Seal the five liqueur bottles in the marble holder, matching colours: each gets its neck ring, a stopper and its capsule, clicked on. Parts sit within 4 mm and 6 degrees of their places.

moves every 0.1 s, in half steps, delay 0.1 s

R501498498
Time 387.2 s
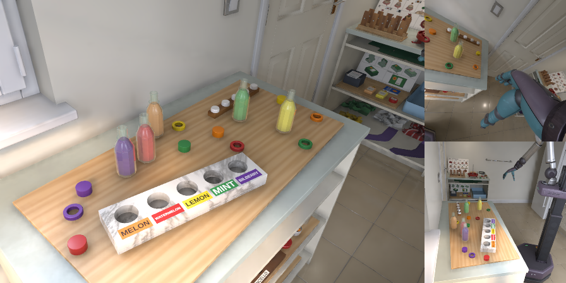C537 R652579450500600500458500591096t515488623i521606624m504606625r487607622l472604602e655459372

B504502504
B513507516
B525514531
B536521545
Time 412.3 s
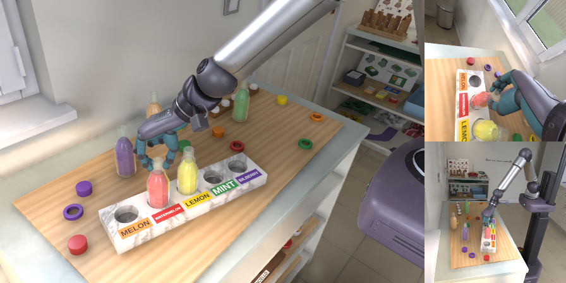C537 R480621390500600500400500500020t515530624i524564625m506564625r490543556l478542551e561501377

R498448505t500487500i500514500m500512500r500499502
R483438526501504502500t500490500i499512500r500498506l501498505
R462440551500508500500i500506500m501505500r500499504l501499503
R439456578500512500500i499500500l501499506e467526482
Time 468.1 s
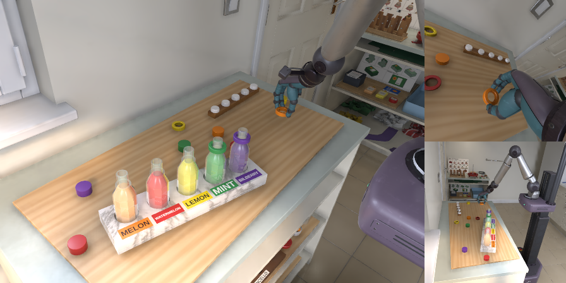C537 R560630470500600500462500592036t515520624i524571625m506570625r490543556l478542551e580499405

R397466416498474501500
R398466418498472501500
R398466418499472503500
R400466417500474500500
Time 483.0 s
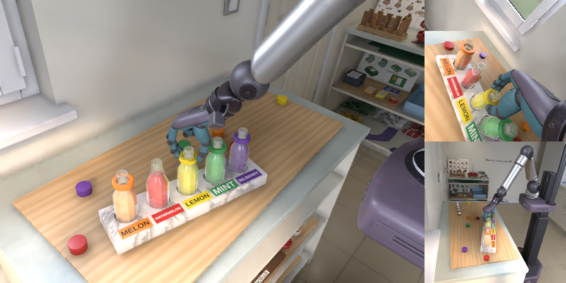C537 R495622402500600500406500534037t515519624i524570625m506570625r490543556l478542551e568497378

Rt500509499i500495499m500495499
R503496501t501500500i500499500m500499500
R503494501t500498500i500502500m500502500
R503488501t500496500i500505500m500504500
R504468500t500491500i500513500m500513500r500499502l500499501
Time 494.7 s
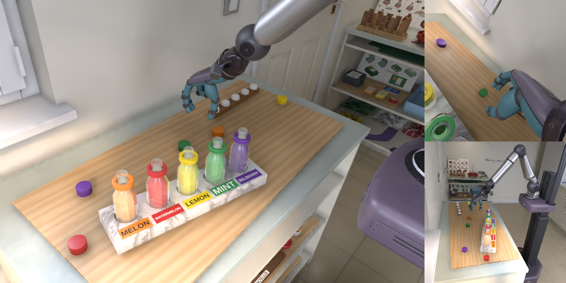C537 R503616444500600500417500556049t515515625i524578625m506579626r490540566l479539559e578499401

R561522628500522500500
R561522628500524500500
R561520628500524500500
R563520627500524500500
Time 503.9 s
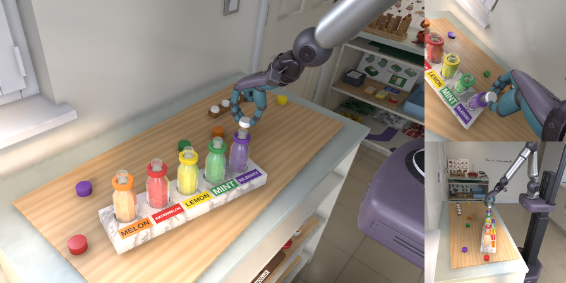C537 R529610424500600500418500558022t515527624i524564626m506563625r490542556l478541551e594486382

R500510500
R502512499
R502512499
R503514501
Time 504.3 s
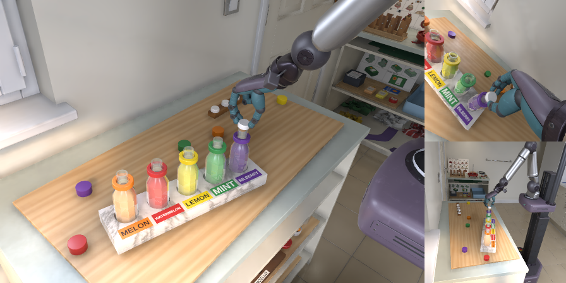C537 R528612424500600500418500558022t515527624i524564626m506563625r490542556l478541551e593487382

R503514501
R503512501
hold
hold
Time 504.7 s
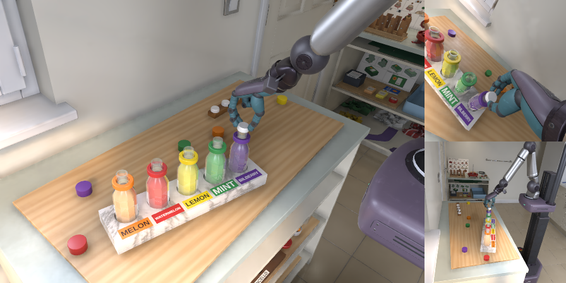C537 R528614424500600500418500558022t515527624i524564626m506563625r490542556l478541551e590488383

R503498501
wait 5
R503498498t501510497i499494498m500495498
R503496498t500501500i500499500m500499500
R503494498t500498500i500502500m500502500
R503490501t500496500i500504500m500504500
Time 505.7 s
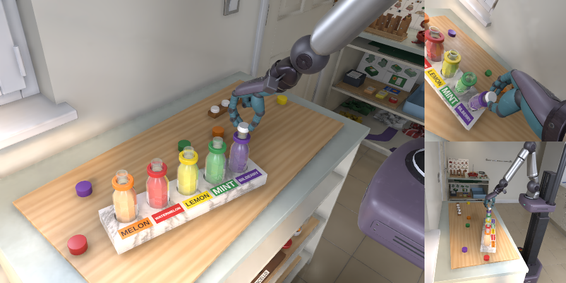C537 R528614424500600500418500558024t515526624i524565626m506564626r490542556l478541551e591487383

R503480501t500492500i500511500m500511500r500499502l500499501
R501474502t500489500i500513499m500514499r500499504l500499503
R494476506t500493500r500499503
R486484515i500504500m500505500r500499506l501499505
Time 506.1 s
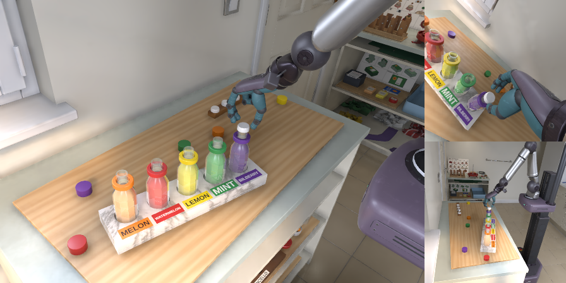C537 R528611424500600500418500558044t515517624i524576625m506576625r490541559l478540553e594486382

R474492524
R469498527r500499505l500500503
R475506521r500500502l500500502
R484512516r500500502l500500502
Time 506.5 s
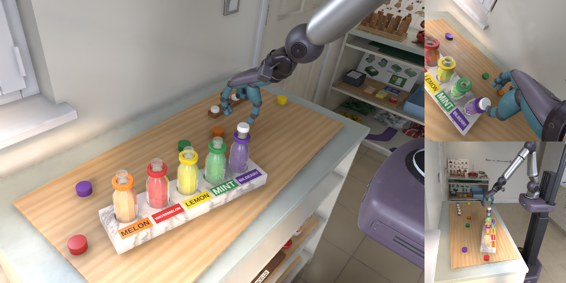C537 R523609428500600500418500558048t515515624i524579626m506579626r490540565l478540557e591488385

R493520508
R500528504
R503530501
R504532500
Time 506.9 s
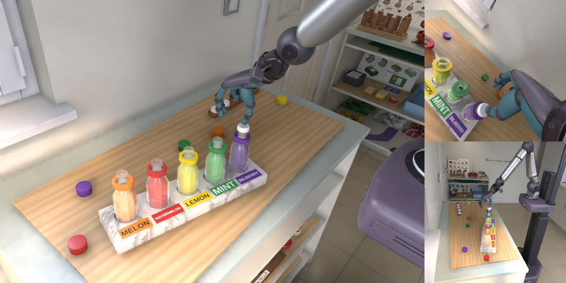C537 R521612430500600500418500558050t515514624i524578626m506579626r490540566l478540559e588489387

R504532500
Rt500502501
hold
Rt501504502
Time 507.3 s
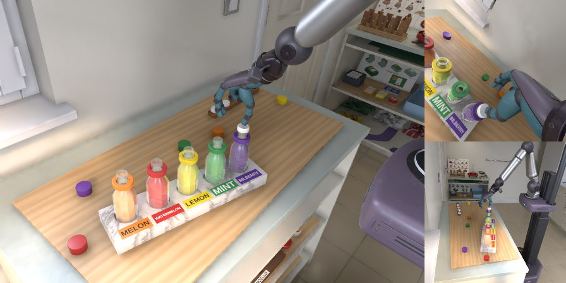C537 R521612430501600499418501558051t515513624i524578626m506579626r490540566l478540559e588489388

hold
hold
R508506498t501505501
R507484501
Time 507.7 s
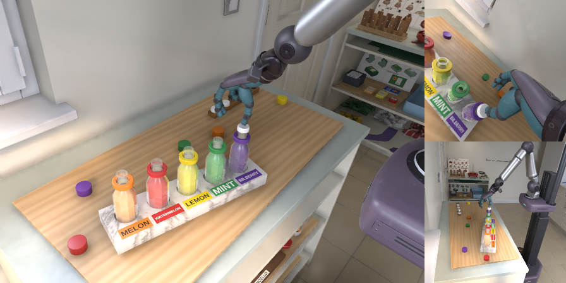C537 R521612430502600499418502558050t515514625i524578626m506579626r490540566l478540559e588489387

R508468523503502505500
R512458550503504505500t500501500
R521472585502510503500t499498499
R526496611501514502500
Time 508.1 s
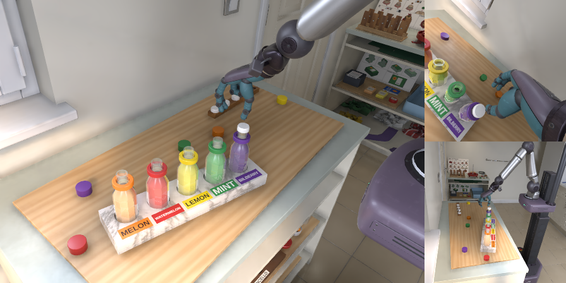C537 R523608435501600499419501559046t516518625i524578626m506579626r490540566l478540559e594488390

R527518629501516502500
R529530636501516502500t500499500
R529536636501516502500
R530538635500516500500
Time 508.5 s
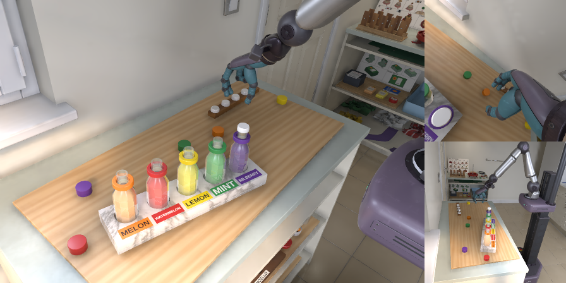C537 R527611456500600500425500566048t515516624i524578626m506579626r490540566l478540559e594494405

R530540635500516500500
R529540636502516499500
R528540634503516501500
R528540634503516501500
